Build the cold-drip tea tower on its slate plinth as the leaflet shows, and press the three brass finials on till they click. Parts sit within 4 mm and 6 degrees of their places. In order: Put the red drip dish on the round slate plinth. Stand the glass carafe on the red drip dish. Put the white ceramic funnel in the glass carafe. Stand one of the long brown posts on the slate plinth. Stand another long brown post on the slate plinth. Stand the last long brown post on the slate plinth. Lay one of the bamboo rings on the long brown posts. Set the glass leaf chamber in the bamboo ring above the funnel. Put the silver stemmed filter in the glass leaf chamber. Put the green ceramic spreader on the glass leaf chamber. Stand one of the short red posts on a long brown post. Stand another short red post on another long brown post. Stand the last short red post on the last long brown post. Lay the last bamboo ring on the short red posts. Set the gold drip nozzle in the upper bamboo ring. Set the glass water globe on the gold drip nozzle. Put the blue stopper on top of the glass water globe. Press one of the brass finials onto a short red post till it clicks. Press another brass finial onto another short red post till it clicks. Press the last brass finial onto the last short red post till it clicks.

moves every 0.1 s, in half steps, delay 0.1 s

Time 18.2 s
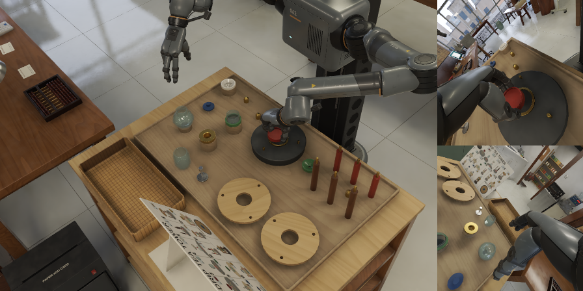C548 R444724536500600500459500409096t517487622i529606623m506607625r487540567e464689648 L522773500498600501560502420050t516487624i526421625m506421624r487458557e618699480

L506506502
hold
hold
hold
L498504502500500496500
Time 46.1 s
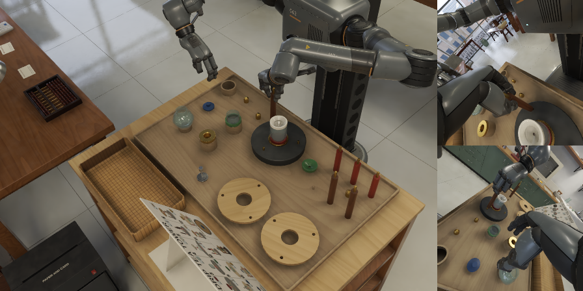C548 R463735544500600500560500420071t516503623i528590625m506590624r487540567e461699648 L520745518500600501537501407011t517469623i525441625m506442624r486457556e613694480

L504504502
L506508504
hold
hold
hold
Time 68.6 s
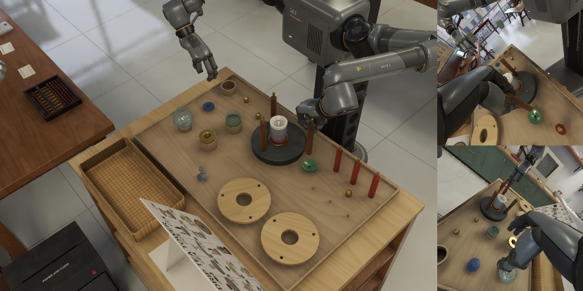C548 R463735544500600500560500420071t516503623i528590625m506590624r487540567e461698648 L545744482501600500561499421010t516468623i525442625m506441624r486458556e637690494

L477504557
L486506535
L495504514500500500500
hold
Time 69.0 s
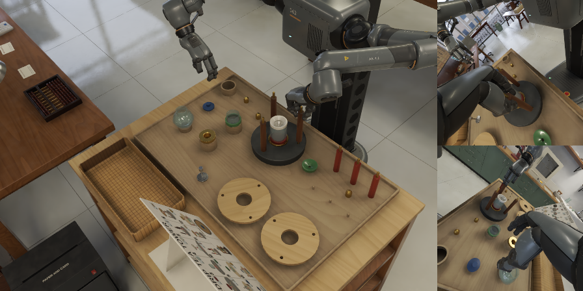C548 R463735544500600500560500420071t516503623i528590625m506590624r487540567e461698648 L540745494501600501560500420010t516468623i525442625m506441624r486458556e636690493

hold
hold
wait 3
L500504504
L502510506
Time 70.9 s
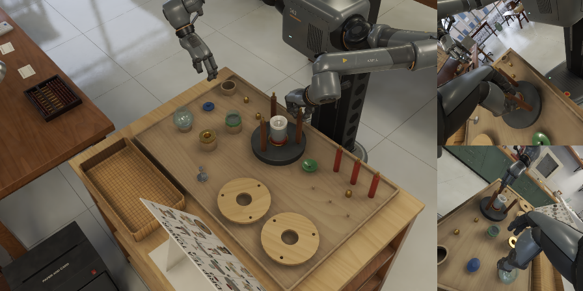C548 R463735544500600500560500420071t516503623i528590625m506590624r487540567e461698648 L540748495501600501560500420010t516468623i525442625m506441624r486458556e636690493

L500514500
hold
hold
hold
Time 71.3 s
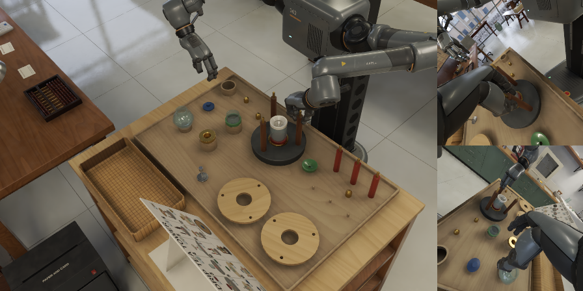C548 R463735544500600500560500420071t516503623i528590625m506590624r487540567e461698648 L540751495501600501560500420011t516468623i525441625m506441624r486458556e636690493

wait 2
Lt502487496i499507497m500506497
Lt500499500i500501500m500501500
Lt500501500i500499500m500499500
Lt500502500i500499500m500498500
Li500498500m500498500
Lt500502500i500497500m500497500
Lt500508500i501489500m500491500r500501504
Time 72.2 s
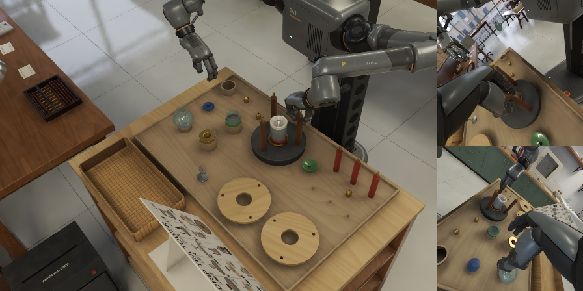C548 R463735544500600500560500420071t516503623i528590625m506590624r487540567e461698648 L540751495501600501560500420016t516471623i525439625m506438624r486458556e636690493

Lt500512500i501485500m500487500r500502506
Lt501516500i502482500m500483500r500502508
Lt501517500i502483500m500482500
Lt500518500i502483500m500482500r500500504
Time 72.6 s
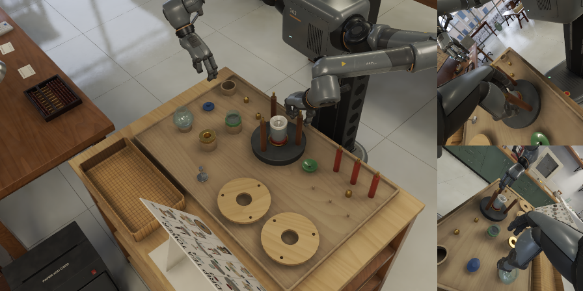C548 R463735544500600500560500420071t516503623i528590625m506590624r487540567e461698648 L540751495501600501560500420046t517484624i526422625m506423625r487460563e636690493

Li501488500m500487500
Lt500507500r500500502
hold
L500488502
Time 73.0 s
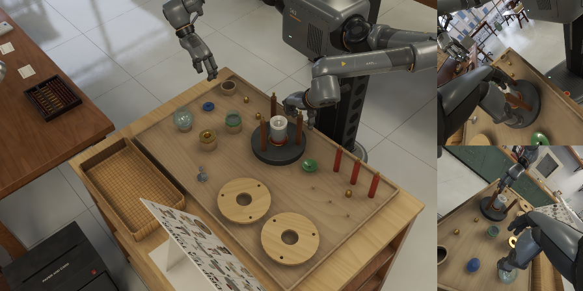C548 R463735544500600500560500420071t516503623i528590625m506590624r487540567e461698648 L540751495501600501560500420075t516499624i528408625m506407625r487460566e636690493

L500464502
L500448500
L502444500
L500454498
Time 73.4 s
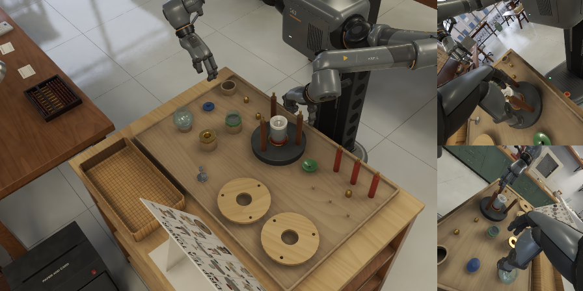C548 R463735544500600500560500420071t516503623i528590625m506590624r487540567e461698648 L540744495500600500559500420076t517500624i528408625m506407625r487460567e636690494

L498472494
L489490480
L478504461
L467516441
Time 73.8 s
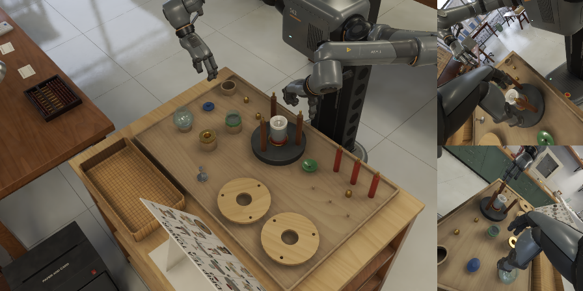C548 R463735544500600500560500420071t516503623i528590625m506590624r487540567e461698648 L538738493500600500559500420076t517500624i528408625m506407625r487460567e634691491

L459522426
L454526416500494500500e446524460
L452528412498484500500e452522468
L456530412498476500500
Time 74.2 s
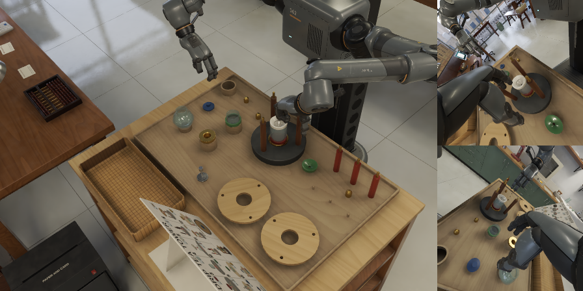C548 R463735544500600500560500420071t516503623i528590625m506590624r487540567e461698648 L530743476501600501562500422076t517500624i528408625m506407625r487460567e623696483

L460536414498472500500
L468540411498470502500
L480546411498468502500
L488548410498468500500
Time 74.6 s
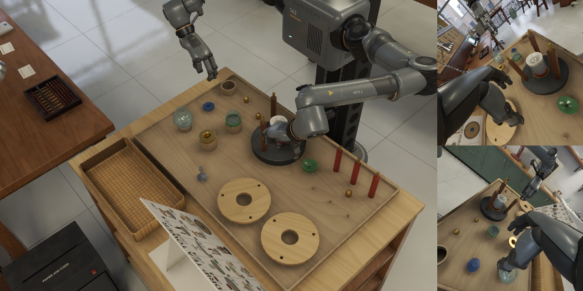C548 R463735544500600500560500420071t516503623i528590625m506590624r487540567e461698648 L522750459501600501575500434076t517500624i528408625m506407625r487460567e616701479

L488548408498468500500
L484548409498466502500
L482546409498468502500
L478544409498468500500
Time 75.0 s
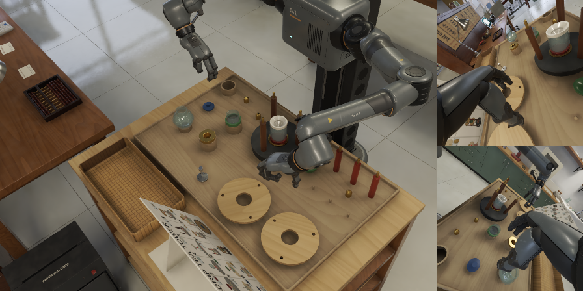C548 R463735544500600500560500420071t516503623i528590625m506590624r487540567e461698648 L519760440501600501589500454076t517500624i528408625m506407625r487460567e610706476

L474542409498468500500e442524491
L474540411498468500500
L474538415496470502500
L477534431498478502500
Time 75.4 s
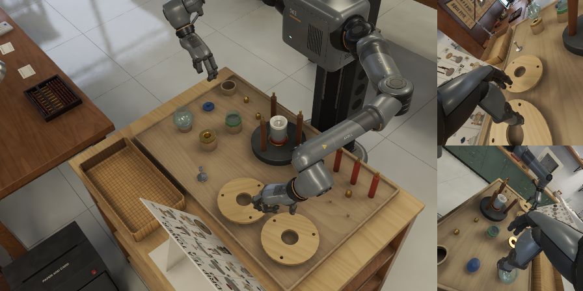C548 R463735544500600500560500420071t516503623i528590625m506590624r487540567e461699648 L514771418501600501598499478076t517500624i528408625m506407625r487460567e594714474

L484526451498488500500
L491514472
L495504488
hold
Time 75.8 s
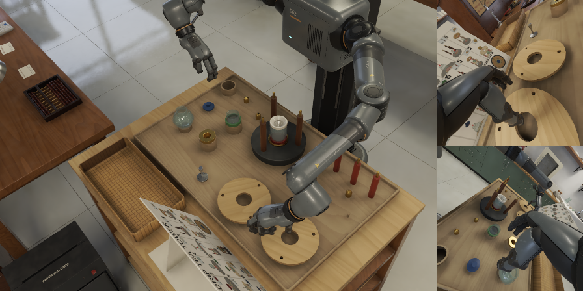C548 R463735544500600500560500420071t516503623i528590625m506590624r487540567e461699648 L511776409501600501599499486076t517500624i528408625m506407625r487460567e583718474

hold
hold
hold
L500518500
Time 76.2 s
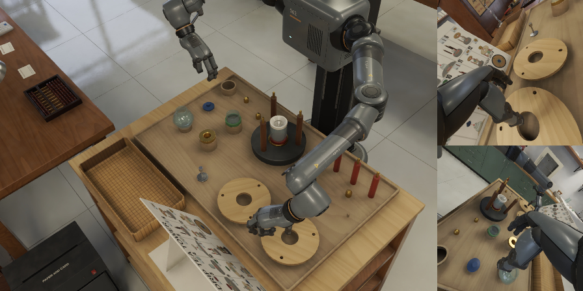C548 R463735544500600500560500420071t516503623i528590625m506590624r487540567e461699648 L511776409501600500599499486076t517500624i528408625m506407625r487460567e583718474

L502534500498502500500
L500538500
L500532500500500502500
L500518500
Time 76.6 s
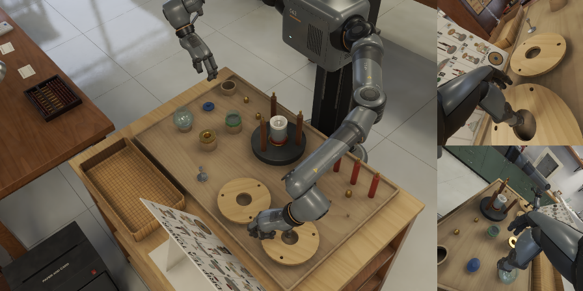C548 R463735544500600500560500420071t516503623i528590625m506590624r487540567e461699648 L511782409501600500599499485076t517500624i528408625m506407625r487460567e582721475

L500506500
hold
hold
Lt500496500i500504500m500505500
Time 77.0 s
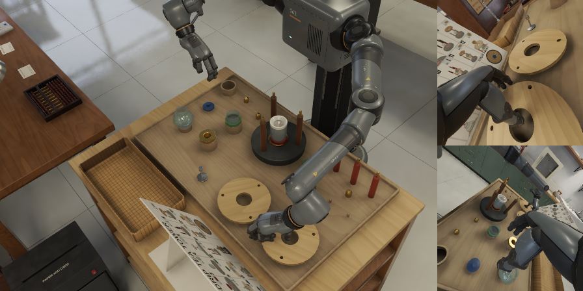C548 R463735544500600500560500420071t516503623i528590625m506590624r487540567e461699648 L511784409500600500599500485076t517500624i528408625m506407625r487460567e582722475

hold
Lt500496500m500505500
Lt500496500i500504500m500505500
Lt500496500i500504500m500505500
Lt500496500i500504500m500505500
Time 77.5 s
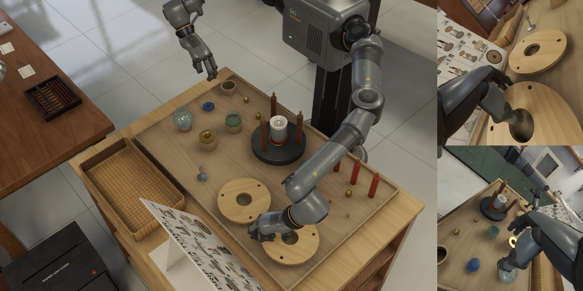C548 R463735544500600500560500420071t516503623i528590625m506590624r487540567e461699648 L511784409500600500599500485065t517495624i527413625m506414625r487460567e582722475

Lt500496500i500504500m500505500
Lt500496500i500504500m500505500
Lt500496500i500504500m500500499
Lt500501500i500504500m500499500
Li500505500
Lt500493500i500503500m500504500r500500499
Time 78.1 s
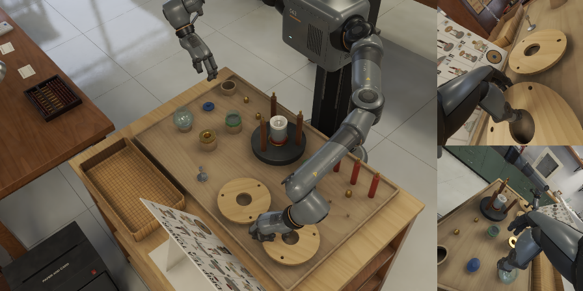C548 R463735544500600500560500420071t516503623i528590625m506590624r487540567e461699648 L511784409500600500599500485056t517491624i527419625m506417624r487460567e582722475

Lt501477497i499509499m500511498r500500497
Lt503464493i499514498m500517496
L500492502t503463491i499517497m500517495r500500497
L500478504t503462490i498520496m500520495r500500497
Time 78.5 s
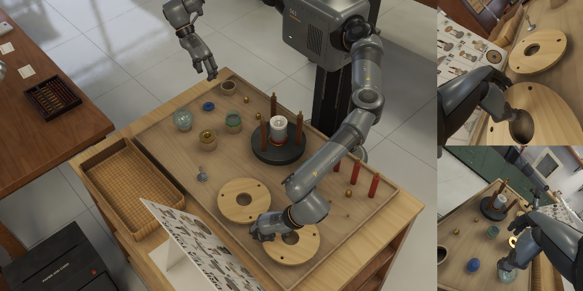C548 R463735544500600500560500420071t516503623i528590625m506590624r487540567e461699648 L511784409500600500599500485051t517488624i527420625m506420624r487460564e582722475

L503464512r500500497
Re500498500 L503458530500502500500r500500497e550468494
L507450554500506500500t504462490r500500497
L507442572500510498500
